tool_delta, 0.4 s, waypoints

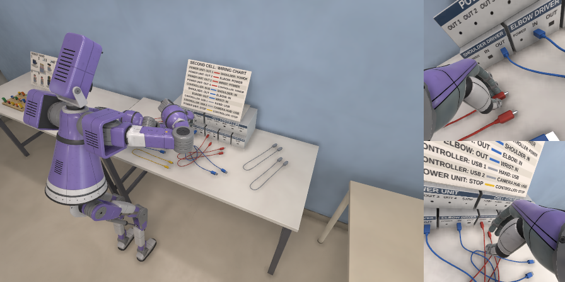R -172 921 1100, -2 100 9, 90 -3 43, 25, tips 15 26 125, 24 67 125, 7 67 125, -10 40 66. L -333 1098 1198, 11 99 -2, -38 2 -92, 8, tips 15 -35 124, 24 -58 125, 7 -58 125, -10 -41 58. Base. Camera 1113, -2 69 72, 100 3 0

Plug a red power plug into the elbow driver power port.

R500500500500500500501t500500500i500500500m500499500r500500500 L502499466501500492492t502481493i498510496m499509496r500499498 B500500500
